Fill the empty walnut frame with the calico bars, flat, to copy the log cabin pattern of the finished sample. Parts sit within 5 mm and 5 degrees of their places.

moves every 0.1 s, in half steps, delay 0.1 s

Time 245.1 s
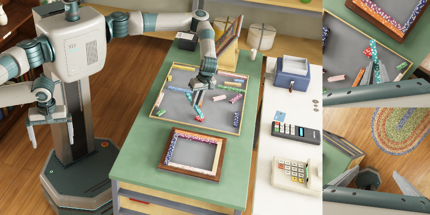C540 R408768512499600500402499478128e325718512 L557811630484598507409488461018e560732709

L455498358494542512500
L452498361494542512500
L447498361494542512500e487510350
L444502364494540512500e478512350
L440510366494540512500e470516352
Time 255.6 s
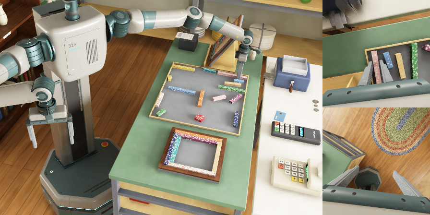C540 R408768512499600500402499478128e325718512 L632830728500600500472500404026e551738736

L498498499502500501474
hold
hold
hold
hold
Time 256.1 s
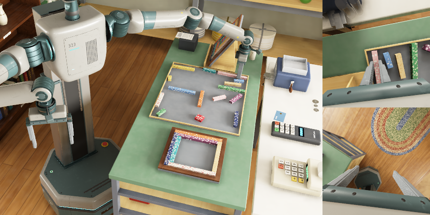C540 R408768512499600500402499478128e325718512 L632830728500600500472500404018e551739735

hold
L497482501
L496464498
L495442488
L489430474
L482426444497500501500
L474428415
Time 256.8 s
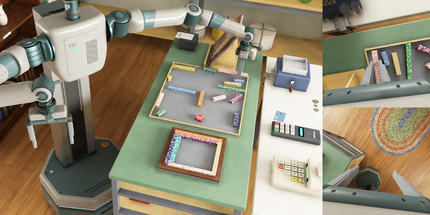C540 R408768512499600500402499478128e325718512 L632822726500600500472500404018e550736737

L468440387495500502500
L461454373495500502500
L458470366494498504500
L455482363494498504500
L454488360491498504500
